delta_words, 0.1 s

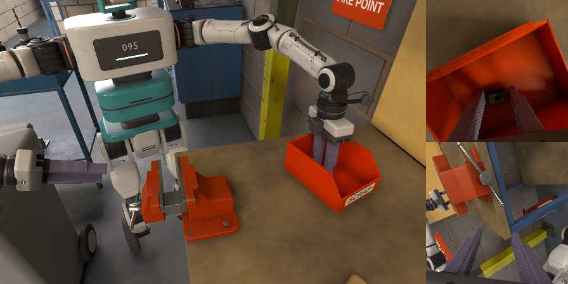R -298 447 480, 84 41 36, -53 79 32, 54. L 287 513 551, 6 99 -8, 19 -9 -98, 44. Camera 536, -2 60 80, 100 4 0

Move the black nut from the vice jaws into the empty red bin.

R right 0 L up 4
